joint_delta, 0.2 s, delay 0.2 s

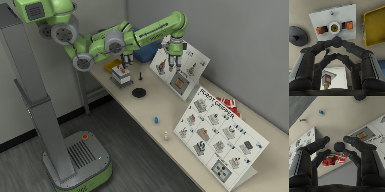R joints 30 19 84 11 117 151 33, 519 -453 321, 0 0 -100, 59 81 0, 30, tips 19 -23 147, 18 23 147, -18 22 146, -18 -23 147. L joints -32 12 28 71 122 146 52, 482 -53 127, 0 0 -100, 21 98 0, 17, tips 19 16 146, 18 -17 146, -18 -5 145, -18 4 146. Torso joints 802. Base. Camera -256 -1252 1124, 43 60 -68, 81 -59 -1

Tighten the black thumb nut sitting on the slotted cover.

R500498504500499501499499t500500500i500500500m500500500r500500500 L492489527478507489337485t499469483i500543472m500537470r500461468
